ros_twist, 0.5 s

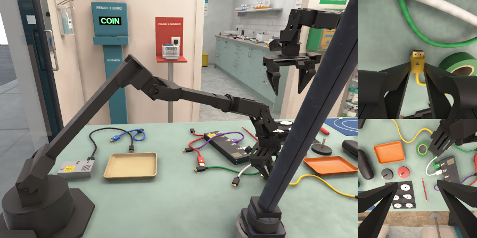R 323 -161 237, 3 -8 -100, -4 100 -9, 66. L 203 -105 15, -12 -29 -95, 79 -61 9, 19. Camera -354 178 426, 92 -2 -38, -2 -100 1

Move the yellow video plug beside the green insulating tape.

right_twist: {linear: {x: 0.000, y: 0.000, z: 0.000}, angular: {x: 0.00, y: 0.00, z: 0.00}}
right_gripper: {position: 0.066}
left_twist: {linear: {x: 0.005, y: -0.004, z: 0.001}, angular: {x: -0.03, y: -0.01, z: -0.01}}
left_gripper: {position: 0.034}
